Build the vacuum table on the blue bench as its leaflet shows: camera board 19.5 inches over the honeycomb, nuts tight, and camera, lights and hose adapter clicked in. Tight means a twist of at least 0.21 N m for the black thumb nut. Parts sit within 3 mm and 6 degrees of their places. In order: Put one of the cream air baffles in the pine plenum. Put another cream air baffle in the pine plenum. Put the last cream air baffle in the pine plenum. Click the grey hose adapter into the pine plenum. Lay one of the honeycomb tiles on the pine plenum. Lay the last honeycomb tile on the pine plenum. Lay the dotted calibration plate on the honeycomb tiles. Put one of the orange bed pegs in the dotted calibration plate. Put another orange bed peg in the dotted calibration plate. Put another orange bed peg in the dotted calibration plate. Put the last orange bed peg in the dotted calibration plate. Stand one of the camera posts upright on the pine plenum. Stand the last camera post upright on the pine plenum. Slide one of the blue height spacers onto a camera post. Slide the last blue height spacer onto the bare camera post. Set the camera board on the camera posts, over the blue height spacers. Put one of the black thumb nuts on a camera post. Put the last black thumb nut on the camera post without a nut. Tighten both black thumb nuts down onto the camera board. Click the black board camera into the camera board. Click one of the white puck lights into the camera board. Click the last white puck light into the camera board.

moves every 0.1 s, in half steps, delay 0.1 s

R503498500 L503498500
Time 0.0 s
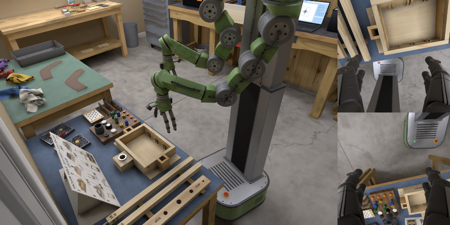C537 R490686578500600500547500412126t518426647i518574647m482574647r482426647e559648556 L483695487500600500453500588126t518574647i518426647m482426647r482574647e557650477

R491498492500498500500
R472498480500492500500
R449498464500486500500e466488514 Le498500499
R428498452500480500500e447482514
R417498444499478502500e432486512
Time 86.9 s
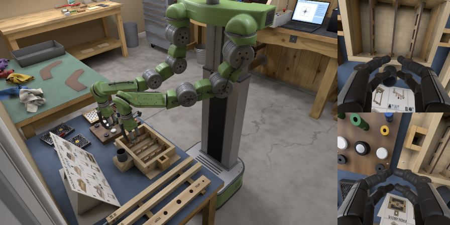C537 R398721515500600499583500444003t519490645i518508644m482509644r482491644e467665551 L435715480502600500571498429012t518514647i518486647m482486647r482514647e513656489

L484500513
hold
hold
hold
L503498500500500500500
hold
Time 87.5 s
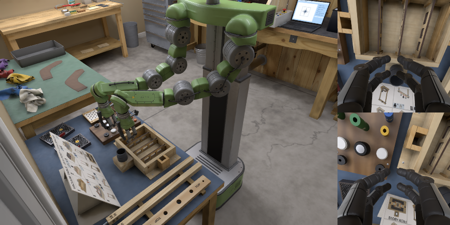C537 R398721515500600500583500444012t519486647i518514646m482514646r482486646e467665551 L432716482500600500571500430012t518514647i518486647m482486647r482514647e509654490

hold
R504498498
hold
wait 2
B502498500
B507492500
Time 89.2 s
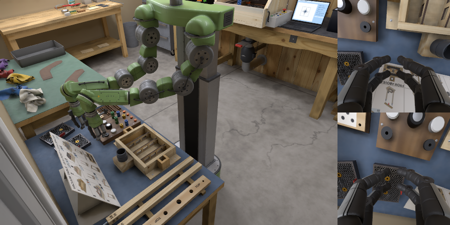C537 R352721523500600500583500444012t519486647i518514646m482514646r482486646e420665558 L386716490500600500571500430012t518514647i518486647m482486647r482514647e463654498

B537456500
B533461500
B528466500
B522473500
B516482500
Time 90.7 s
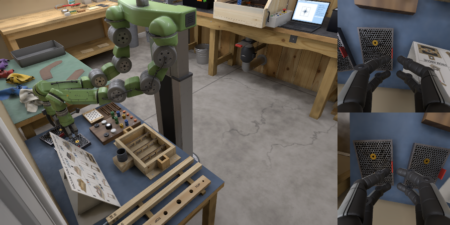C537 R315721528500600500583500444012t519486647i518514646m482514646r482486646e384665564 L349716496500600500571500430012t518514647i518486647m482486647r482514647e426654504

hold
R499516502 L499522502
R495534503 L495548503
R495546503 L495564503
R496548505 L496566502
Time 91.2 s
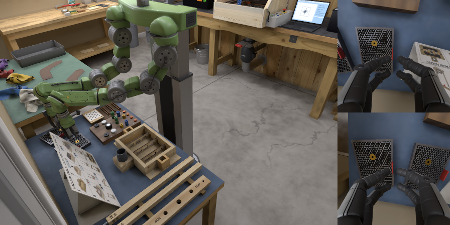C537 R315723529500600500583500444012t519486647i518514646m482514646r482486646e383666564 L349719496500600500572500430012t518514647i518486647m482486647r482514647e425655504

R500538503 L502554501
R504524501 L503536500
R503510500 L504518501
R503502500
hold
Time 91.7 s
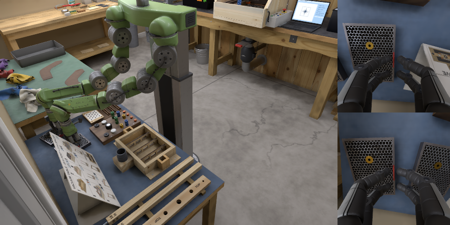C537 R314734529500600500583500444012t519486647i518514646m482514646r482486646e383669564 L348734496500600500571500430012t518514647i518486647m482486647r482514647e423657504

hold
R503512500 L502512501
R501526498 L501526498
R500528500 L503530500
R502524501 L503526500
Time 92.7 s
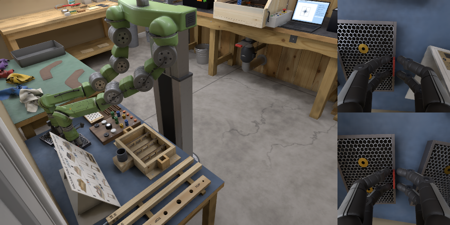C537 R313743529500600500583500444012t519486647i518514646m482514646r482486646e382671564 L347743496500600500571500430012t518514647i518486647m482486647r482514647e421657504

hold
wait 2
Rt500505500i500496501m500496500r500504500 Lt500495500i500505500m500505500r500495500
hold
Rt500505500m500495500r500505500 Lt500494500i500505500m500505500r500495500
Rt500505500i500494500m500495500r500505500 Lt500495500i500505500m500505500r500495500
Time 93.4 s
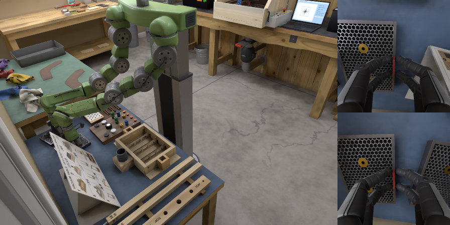C537 R314743529500600500583500444007t519489647i518512647m482512646r482488646e383671564 L347743496500600500571500430006t518511647i518489647m482489647r482511647e421657504

Rt500505500i500494500m500495500r500505500 Lt500495500i500505500m500505500r500495500
Rt500501500i500494500m500499500r500505500 Lt500500499i500501500m500501500r500495500
Rt500508496i500488494m500489495r500510495 Lt500484491i500521488m500521488r500479488
Rt500523486i500468479m500468480r500531480 Lt500471481i500539471m500539471r500461471
Rt500535474i500454459m500454461r500545461 Lt500462471i500549454m500549454r500452454
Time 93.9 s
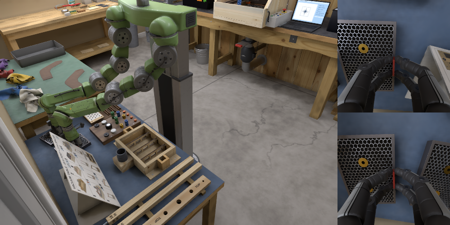C537 R314743529500600500583500444000t519492647i518508648m482509647r482492647e383671564 L347743496500600500571500430000t518508646i518492647m482492647r482507647e421657504

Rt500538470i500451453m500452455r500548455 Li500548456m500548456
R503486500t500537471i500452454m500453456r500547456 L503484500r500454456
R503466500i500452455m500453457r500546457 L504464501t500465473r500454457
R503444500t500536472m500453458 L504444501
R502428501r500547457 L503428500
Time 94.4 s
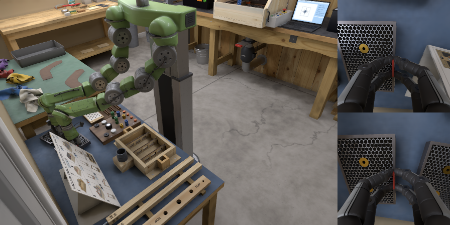C537 R314740529500600500583500444000t519494646i518507646m482506645r482494645e383671564 L347740496500600500571500430000t518505645i518493646m482493646r482505645e422657504

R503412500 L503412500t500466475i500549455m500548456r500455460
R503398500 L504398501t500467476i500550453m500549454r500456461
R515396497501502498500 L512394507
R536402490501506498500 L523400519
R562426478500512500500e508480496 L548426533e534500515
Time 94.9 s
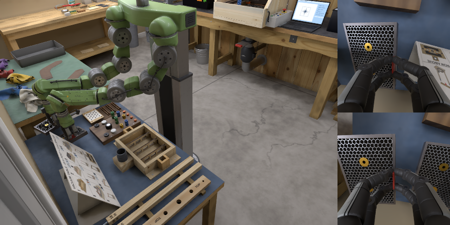C537 R315716529500600499583500444000t519494646i518507646m482506645r482494645e384663564 L348716497500600500571500430000t518504644i518492647m482492646r482504644e426653504

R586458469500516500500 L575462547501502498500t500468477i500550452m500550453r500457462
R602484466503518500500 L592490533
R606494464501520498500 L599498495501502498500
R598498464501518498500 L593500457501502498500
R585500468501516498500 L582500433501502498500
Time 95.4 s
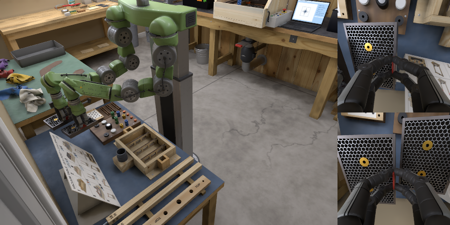C537 R337706521499600499573500432000t519494646i518507646m482506645r482494645e398662566 L368706503499600500570500429000t518504644i518492647m482492646r482504644e444658508

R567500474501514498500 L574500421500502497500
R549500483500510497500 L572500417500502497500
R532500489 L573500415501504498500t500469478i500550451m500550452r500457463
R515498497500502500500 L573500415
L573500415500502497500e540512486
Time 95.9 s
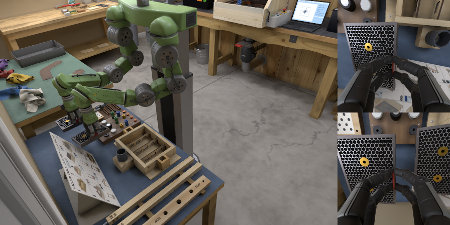C537 R353706515500600500566500424000t519494646i518507646m482506645r482494645e407661568 L388706483499600500568501427000t518504644i518492647m482492646r482504644e461662503

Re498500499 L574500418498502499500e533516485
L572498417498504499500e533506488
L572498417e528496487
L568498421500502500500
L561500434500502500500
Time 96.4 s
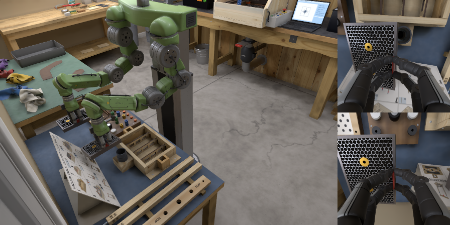C537 R353706515500600499565500424000t519494646i518507646m482506645r482494645e407661568 L407706460500600500566500425000t518504644i518492647m482492646r482504644e471664499

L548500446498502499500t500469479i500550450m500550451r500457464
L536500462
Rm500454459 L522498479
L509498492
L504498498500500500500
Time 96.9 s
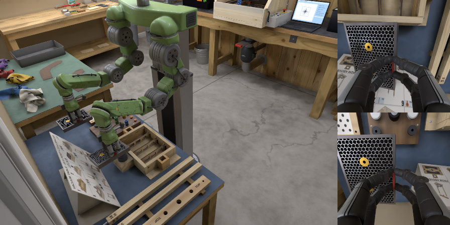C537 R353706515500600500565500424000t519494646i518507646m482506645r482494645e407661568 L419706446500600500565500424000t518504644i518492647m482492646r482504644e474665497

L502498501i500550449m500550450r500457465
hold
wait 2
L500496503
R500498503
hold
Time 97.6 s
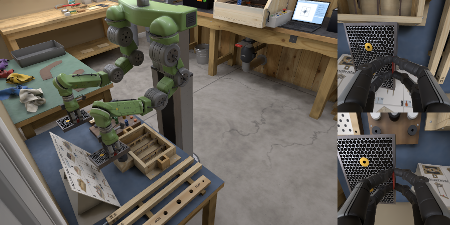C537 R353706515500600500565500424000t519494646i518507646m482506645r482494645e407661568 L419706446500600500565500424000t518504644i518492647m482492646r482504644e474665496

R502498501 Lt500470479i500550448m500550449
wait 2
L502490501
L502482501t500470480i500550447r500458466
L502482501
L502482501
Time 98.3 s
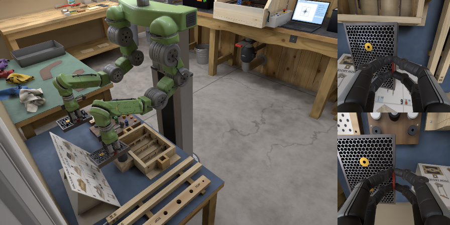C537 R353706515500600500565500424000t519494646i518507646m482506645r482494645e407661568 L419705446500600500565500424000t518504644i518492647m482492646r482504644e474664496

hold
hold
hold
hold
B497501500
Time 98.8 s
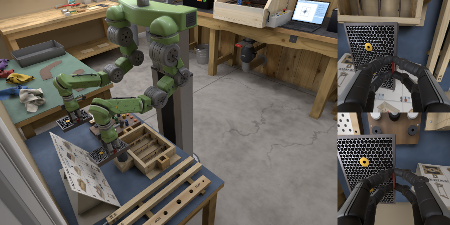C537 R353706515500600500565500424000t519494646i518507646m482506645r482494645e407661568 L419703446500600500565500424000t518504644i518492647m482492646r482505644e473663496

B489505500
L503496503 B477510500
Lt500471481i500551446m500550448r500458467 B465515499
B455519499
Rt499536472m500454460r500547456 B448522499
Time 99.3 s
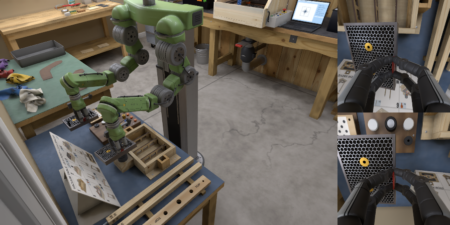C537 R362707518500600500565499424000t519494646i518507646m482506645r482494645e417661572 L427703449501600500565499424000t518504644i518492647m482492646r482505644e483662500

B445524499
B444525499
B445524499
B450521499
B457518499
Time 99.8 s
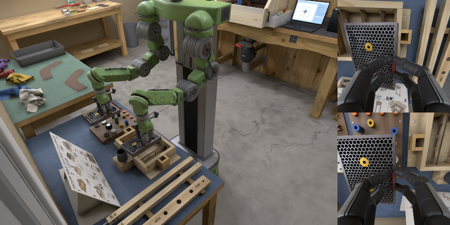C537 R397706529500600500565500424000t518494646i518507646m482506645r482494645e447661581 L462703460500600500565500424000t518504644i518492647m482492646r482505644e513662509

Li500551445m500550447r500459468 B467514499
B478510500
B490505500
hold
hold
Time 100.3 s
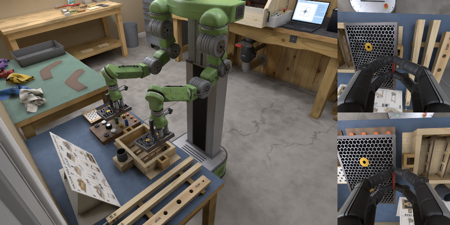C537 R411706534499600499565500424000t518494646i518507646m482506645r482494645e464661586 L476702464500600500565500424000t518504644i518492647m482492646r482505644e530663514

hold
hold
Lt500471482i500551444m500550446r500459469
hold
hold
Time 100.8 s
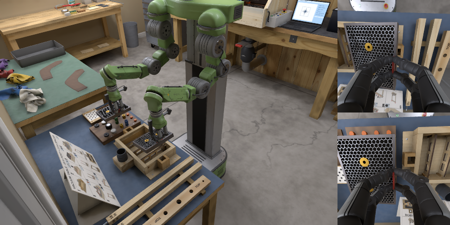C537 R410706534500600499565500424000t518494646i518507646m482506645r482494645e464661586 L475702464500600500565500424000t518504645i518492646m482492646r482505644e530662514

hold
hold
L497502503506500505500
L498508506510500510500
L496514505513500513500
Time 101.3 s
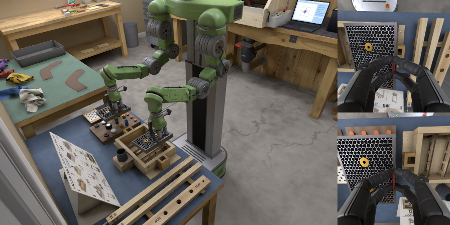C537 R410706533500600500565500424000t518494646i518507646m482506645r482494645e464661586 L474703465498600503565503424000t518505645i518492646m482492646r482505644e530662513

L496516505514500514500
L493516505514502514500
L492516507514502514500
L493526505513500513500t500471482i500550443m500550445r500459470
L496538505510500513500
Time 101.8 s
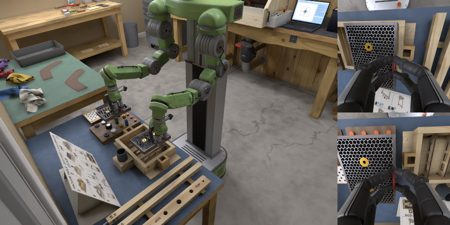C537 R410706533500600500565500424000t518494646i518507646m482506645r482494645e464661586 L472709466486598516563521425000t518505645i518492646m482492646r482505644e531665512

L496546505508500509500
L500550503505500504500
L502542501
L502530501500500503500
L502514501
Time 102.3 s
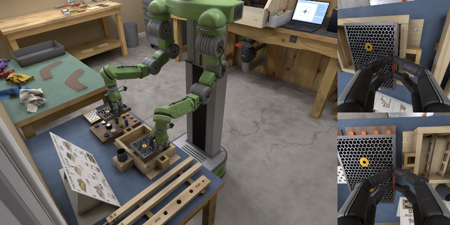C537 R410706533500600500565500424000t518494646i518507646m482506645r482494645e464661586 L471721467481596521562528426000t518505645i518492646m482493646r482505645e532671512

Rt500536472i500452454m500454461
hold
hold
L502506501
L500514503500500500500t500472483i500550442r500459471
L503512503
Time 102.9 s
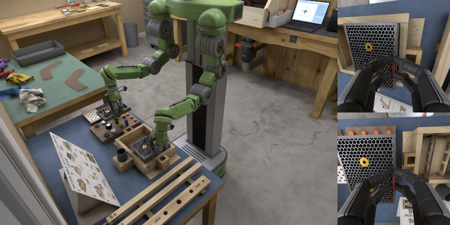C537 R410706533500600500565500424000t518494646i518507646m482506645r482494645e464661586 L471723467481596520561528426000t518505645i518492646m482493646r482505645e532672513

L506506502
L507502501
L504500501500500500500
L502502501500500497500
L500504503499500494500
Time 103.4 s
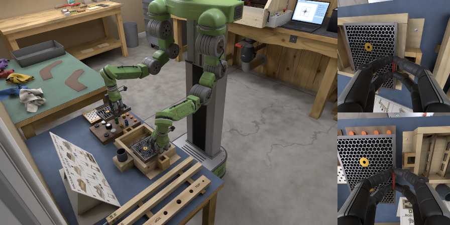C537 R410706533500600500565500424000t518494646i518507646m482506645r482494645e464661586 L472725467481596520561528426000t518505645i518492646m482493646r482505645e533673513

L499504502498500493500
L499504502497500495500
L497504503497500495500
L497506503495500496500
L499510502497500497500
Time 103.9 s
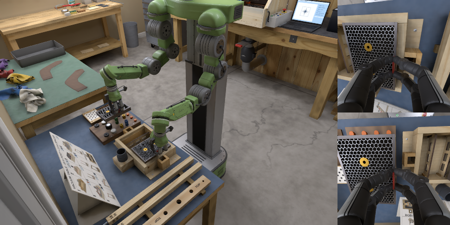C537 R410706533500600500565500424000t518494646i518507646m482506645r482494645e464661586 L471727467487597518563522426000t518505645i518493646m482493646r482505645e531673512

L499510502
L499506502
hold
hold
hold
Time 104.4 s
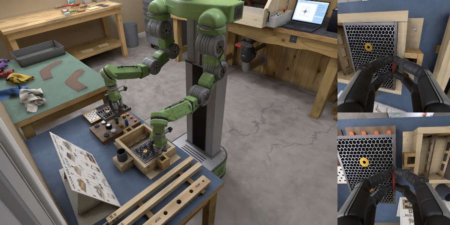C537 R410706534500600499565500424000t518494646i518507646m482506645r482494645e464661586 L471729467488598516563520425000t518505645i518493646m482493646r482505645e531674513

L502502501500500500500t500485492i500534476m500533477r500477488
Lt500501500i500501500m500501500r500499500
Li500499500m500499500r500501500
Lt500502500i500499500m500499500r500501500
Lt500502500i500499499m500499499r500501500
Lt500502500i500499499m500499499r500502500
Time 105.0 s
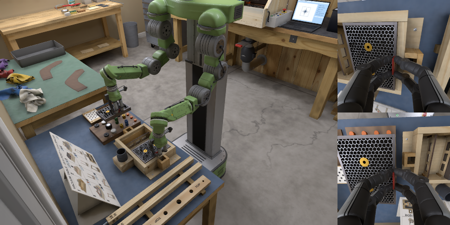C537 R410706533500600500565500424000t518494646i518507646m482506645r482494645e464661586 L471730467488598516563520425002t518508645i518490647m482490647r482508645e531674513

Lt500509500i500492499m500492499r500509500
Lt500509501i500491500m500491500r500511501
Li500494500m500493500r500509501
Lm500497501r500504501
Rt500536472m500455462r500547455
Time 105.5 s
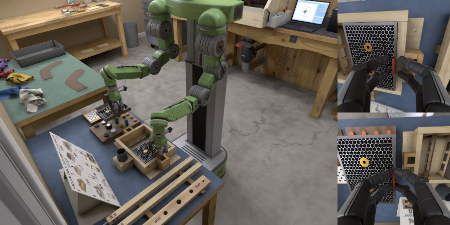C537 R410706533500600500565500424000t518494646i518507646m482506645r482494645e464661586 L471730467488598516563520425019t518517646i518482646m482482646r482518646e531674513

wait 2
R504498498502512501500 L502478501t500506500i500494500m500495500r500506500
R507498498502522501500 L503454500t500509500i500492500m500493500r500508500
R508498496502530501500 L507436485498500499500
R509496495500536503500 L514432470495500496500t500504500
R511498493500538503500 L524450445492500494500
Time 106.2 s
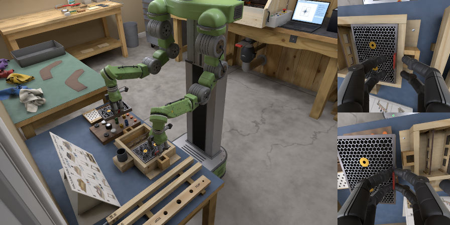C537 R411707533499600500553501415000t519494646i518507646m482507645r482494645e464660586 L471721466488598516563519425033t518525646i518476646m482476647r482524647e530670512

R509498492502536501500e499504494 L537474425491500492500e491486480
R509498492503536500500e498506493 L548486418488500490500
R509498495502536501500 L553490425488500490500
R509498495502536501500 L553492440489498491500
R509498495503538500500 L551492456488498493500
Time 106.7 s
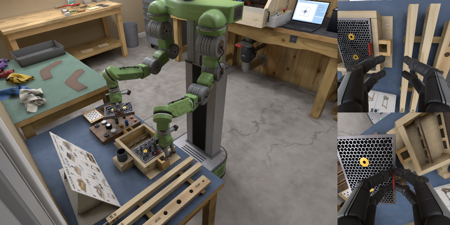C537 R413707531499600502520502402000t519494646i518507646m482507645r482494645e465660585 L482714446495600507564508424036t518526646i518474646m482475647r482526647e528666504

R509498495503538500500 L539494470489500494500
R509498495502536501500 L526498480494500495500
R508498493502536501500 L514498488
R508498493501538498500
R508498496501536498500
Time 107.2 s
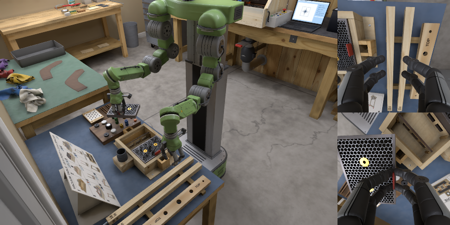C537 R415707529499600504484504401000t519494646i518507646m482507645r482494645e465657584 L491713438500600500565500424036t518526646i518474646m482475647r482526647e530667502

R508498496502536501500
R509498495503538500500
R509498495501538498500
R509498495501536498500
R509500495503536500500e498492496 Le497510497
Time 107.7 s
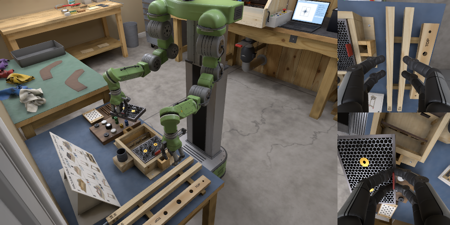C537 R417707527502600505450505413000t519494646i518507646m482507645r482494645e465654583 L491713438500600500565500424036t518526646i518474646m482475647r482526647e530667502

R508498493503536500500
R509498495501536498500
R509498495501538498500
R508498496501538498500
R507498495501536498500
